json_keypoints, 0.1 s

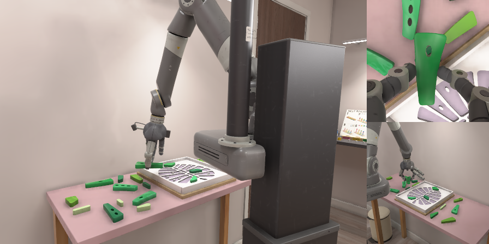R 446 231 963, 9 15 -98, 89 -46 1, 30, tips 0 -29 177, 30 126 156, 0 24 178, -30 125 157. Base. Camera -535 515 1259, 91 -41 -12, -41 -91 1
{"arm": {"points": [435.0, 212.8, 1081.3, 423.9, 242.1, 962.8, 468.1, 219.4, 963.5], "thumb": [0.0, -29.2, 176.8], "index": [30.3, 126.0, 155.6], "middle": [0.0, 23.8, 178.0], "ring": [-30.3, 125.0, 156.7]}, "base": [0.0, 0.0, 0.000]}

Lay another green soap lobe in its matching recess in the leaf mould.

{"arm": {"points": [446.6, 168.9, 1082.2, 436.7, 193.3, 963.8, 470.4, 184.2, 964.3], "thumb": [0.0, -24.2, 175.4], "middle": [0.0, 14.4, 175.0], "ring": [-30.3, 127.3, 154.3]}, "base": [0.1, 0.0, 0.000]}
